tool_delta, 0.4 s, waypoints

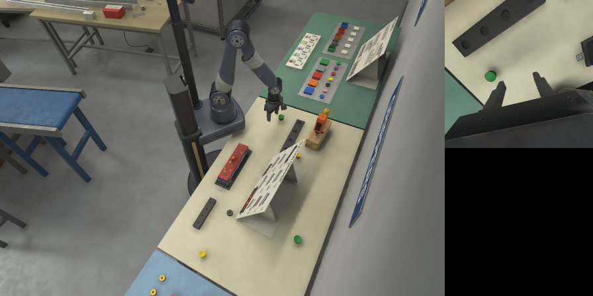R 179 1237 1112, -1 100 -1, -68 -1 -74, 61. Base. Camera 1356, -7 81 59, 100 9 0

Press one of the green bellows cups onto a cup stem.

R499406542501500474500 B500500500
